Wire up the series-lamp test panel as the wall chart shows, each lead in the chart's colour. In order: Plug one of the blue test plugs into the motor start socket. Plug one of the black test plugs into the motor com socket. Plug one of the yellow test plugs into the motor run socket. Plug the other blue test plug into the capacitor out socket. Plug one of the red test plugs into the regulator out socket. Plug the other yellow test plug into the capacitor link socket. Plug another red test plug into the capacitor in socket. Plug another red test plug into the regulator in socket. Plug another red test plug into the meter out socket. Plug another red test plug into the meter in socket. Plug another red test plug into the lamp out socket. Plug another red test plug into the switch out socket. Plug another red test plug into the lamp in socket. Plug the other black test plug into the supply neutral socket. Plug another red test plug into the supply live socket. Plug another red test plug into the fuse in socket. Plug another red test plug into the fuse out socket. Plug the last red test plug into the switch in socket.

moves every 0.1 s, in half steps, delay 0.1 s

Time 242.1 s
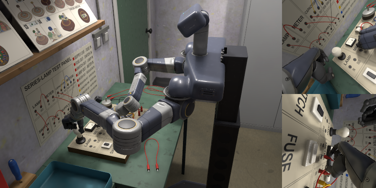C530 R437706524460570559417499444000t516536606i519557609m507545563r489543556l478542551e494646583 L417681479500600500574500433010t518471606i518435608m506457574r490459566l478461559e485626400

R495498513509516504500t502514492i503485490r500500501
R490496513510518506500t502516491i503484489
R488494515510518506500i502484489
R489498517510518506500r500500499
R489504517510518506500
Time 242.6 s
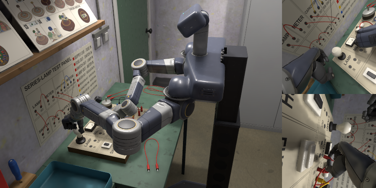C530 R434705528467562571409500458000t516536606i519556609m507545563r490543556l478542551e492647575 L417681479500600500574500433010t518471606i518435608m506457574r490459566l478461559e485626400

R487508516511518504500
R490510513509518504500e494506466
R494506509506510502500
hold
R502500505502500501500
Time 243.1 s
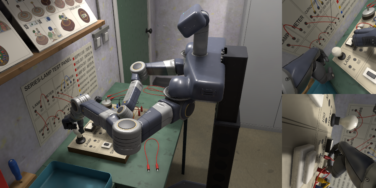C530 R432706531474556578405500469000t514537606i519556609m507545563r490543556l478542551e491648569 L417681479500600500574500433010t518471606i518435608m506457574r490459566l478461559e485626400

R502500505
hold
R502498501
R504492501
R507490498
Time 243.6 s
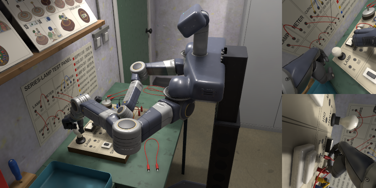C530 R432706531474556579405500469000t514537606i519556609m507545563r490543556l478542551e491648569 L417681479500600500574500433010t518471606i518435608m506457574r490459566l478461559e485626400

R510494495
R509500493
R506504496
R505504498
R508504497
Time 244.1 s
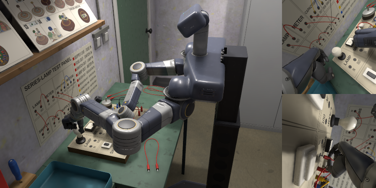C530 R433706530474556579405500469000t514537606i519556609m507545563r490543556l478542551e491649569 L417681479500600500574500433010t518471606i518435608m506457574r490459566l478461559e485626400

R509506495
R509510495
hold
hold
R508498497
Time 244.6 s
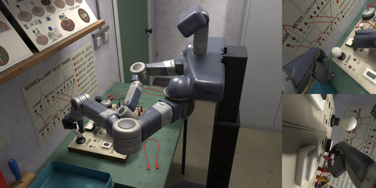C530 R434706530474556579405499469000t513537606i519556609m507545563r490543556l478542551e491649568 L417681479500600500574500432010t518471606i518435608m506457574r490459566l478461559e485626400

R508490497
R503490499
R499494502
R501502503
R504506501
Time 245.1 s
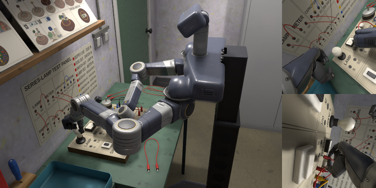C530 R434705529474556579405500469000t515537606i519556609m507545563r490543556l478542551e491649568 L417681479500600500574500433010t518471606i518435608m506457574r490459566l478461559e485626400

R506506496
R509504493
R509506495
R504508500
R504508500498500499500
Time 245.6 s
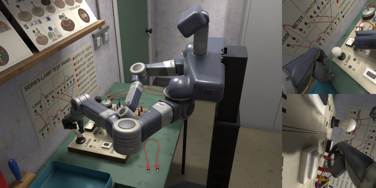C530 R435706528474556579405500469000t514537606i519556609m507545563r490543556l478542551e491650567 L417681479500600500574500432010t518471606i518435608m506457574r490459566l478461559e485626400

hold
hold
R504498500
R504490500e497486501
R499490504e497488501
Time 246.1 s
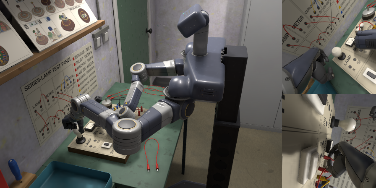C530 R435706528475557578405500469000t515537606i519556609m507545563r490543556l478542551e491649568 L417682479500600500574500433010t518471606i518435608m506457574r490459566l478461559e485627400

R495492507
R497500507
R501504503
R508504497
R509504493
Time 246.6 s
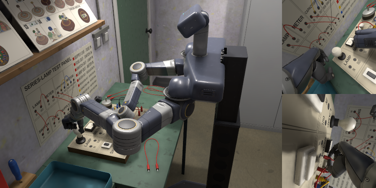C530 R434706529474556579405500469000t515537606i519556609m507545563r490543556l478542551e491648568 L417681479500600500574500433010t518471606i518435608m506457574r490459566l478461559e485627400

R509508495
R505508498
hold
hold
R505506498
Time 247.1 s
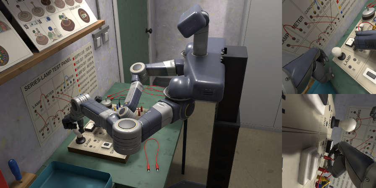C530 R434706528474556579405499469000t514537606i519556609m507545563r490543556l478542551e491649567 L417681479500600500574500432010t518471606i518435608m506457574r490459566l478461559e485627400

hold
Rt506514492i502485490
R509504495494492498500t506513493i502486491
R510502491491482496500t506512494i502487492
R513502488488476493500t506511495i501488493
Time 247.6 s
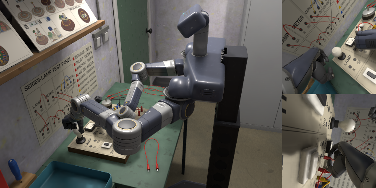C530 R435706527470559575407499464000t514537606i519556609m507545563r490543556l478542551e491649570 L417681479500600500574500433010t518471606i518435608m506457574r490459566l478461559e485627400

R516502487486474492500i502489493
R518504488484472492500t506510494
R519506490487474490500t504510495i499489493e511490543
R514506497492484493500
hold
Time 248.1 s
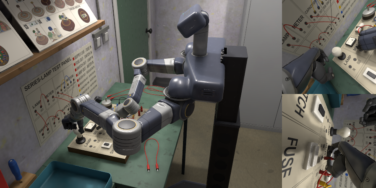C530 R437707523460569560417500445000t516536606i519557610m507545563r490543556l478542551e494646581 L417681479500600500574500433010t518471606i518435608m506457574r490459566l478461559e485627400

Rt503509495
hold
Rt503511494i503487492
R506506502t503518490i504481487m500500501r500500501l501499501
R507512503t504521487i505478484l501499500
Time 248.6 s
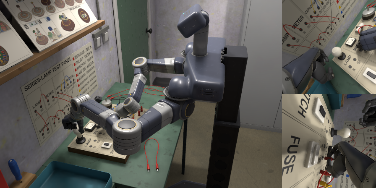C530 R437707524460569560417500444000t516536606i518557609m507545563r490543556l478542551e494646581 L417681479500600500574500433010t518471606i518435608m506457574r490459566l478461559e485627400

R507516503i505478483m500501500
R507514505r500501499
R509516504t505521486
R509518504
R507520503
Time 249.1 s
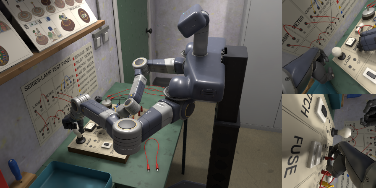C530 R437708524459569560417499444000t515537606i518558610m506545563r490543556l478541551e494648582 L417681479500600500574500433010t518471606i518435608m506457574r490459566l478461559e485627400

R506522502
hold
R507520503
R507520503501498498500
R507520503
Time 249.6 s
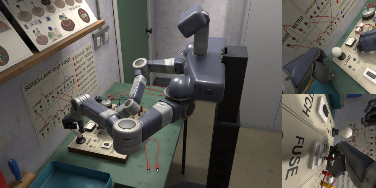C530 R437709524459569560417498444000t515537606i518558610m506545563r490543556l478541551e494648582 L417681479500600500574500433010t518471606i518435608m506457574r490459566l478461559e485627400

hold
R508518501499500497500
hold
hold
hold
hold
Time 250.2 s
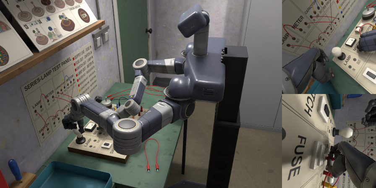C530 R437710524459569559417498444000t515537606i518558610m506545563r490543556l478541551e495649582 L417681479500600500574500433010t518471606i518435608m506457574r490459566l478461559e485627400

hold
R506516500501500496500
R506520500
R509524499
R511524498
R513520499
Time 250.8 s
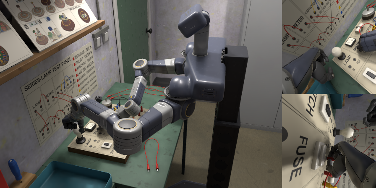C530 R437711524459569560417499444000t515537606i518558610m506545563r490543556l478541551e495650581 L417681479500600500574500433010t518471606i518435608m506457574r490459566l478461559e485627400

R515518500
R516520502
R516524504
R513524505
R510526506
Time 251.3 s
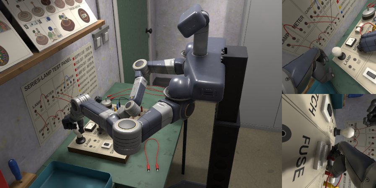C530 R437712524458569559417498444000t514537605i518558610m506545563r490543556l478541551e495650582 L417681479500600500574500433010t518471606i518435608m506457574r490459566l478461559e485627400

R507526505
R505526504
R507528503
R510528502
hold
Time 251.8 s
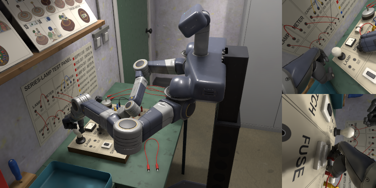C530 R437712524458569559417498444000t514537605i518558609m506545563r490543556l478541551e495650582 L417681479500600500574500433010t518471606i518435608m506457574r490459566l478461559e485627401

hold
hold
R506514500502500494500t506519489i505478485
R502502501t505511494i503487491m500499503r500499502l500500502
R502500501t504499499i501500496m500500506r500498507l501498507
Rt503493502i499506498m500498509r500498506l500498505
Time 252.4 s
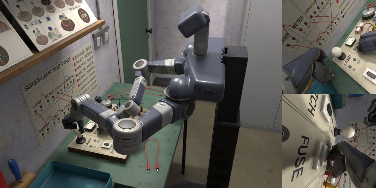C530 R437712524460569560417500444000t515537606i518558609m507545565r490542557l478541552e495650581 L417682479500600500574500432010t518471606i518435608m506457574r490459566l478461559e485627400

R504500500502500501500t502492503i499507499m500499507r500499505
R504496500t500493502i499506501m500499504r500500504l500500502
R510480491t500498499i500502500m500500503r500500504
R517458483r500500505
R526428489l500500502e494462500
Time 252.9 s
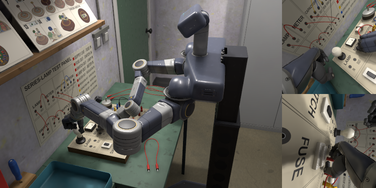C530 R439709522460569560417500444010t518529607i518565608m507543574r490541565l478539558e494649580 L417681479500600500574500433010t518471606i518435608m506457574r490459566l478461559e485627400

R528404506r500500501e499448519
R524398542496502499500r500500499e514444553
R520408575491506494500l501500500e531450581
R520428598483512489500e548466596
R519446606476516484500e562484604
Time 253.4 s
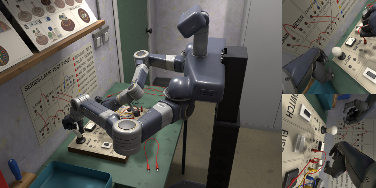C530 R445685532463573558416500446010t518529606i518565607m507543574r490541567l479539559e500636596 L417681479500600500574500433010t518471606i518435608m506457574r490459566l478461559e485626400

R518462612472518483500e576498603
R516474618470520484500e589506597
R514484624469520486500e601518589
R513490625468520488500e604526575
R512498627466522487500e601530559
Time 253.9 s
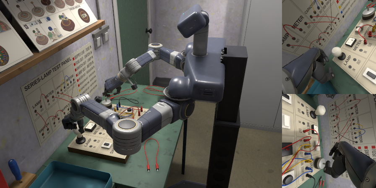C530 R449678563484590540407500462010t518529606i518565607m507543574r490541567l479539559e526638622 L417681479500600500574500433010t518471606i518435608m506457574r490459566l478461559e485627400

R512502627466522489500e598536545
R513504621465522491500e589540531
R516510614465522491500e574542518
R516512596468518494500e560534511
R515512577476514495500e545524507
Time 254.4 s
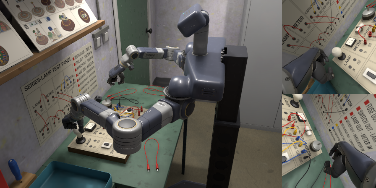C530 R453680594498600509402500482010t518529606i518565607m507543574r490541567l479539559e549648630 L417681479500600500574500433010t518471606i518435608m506457574r490459566l478461559e485627400

R512508552486508497500
R508506533494504500500
R505502515
R503500503
hold
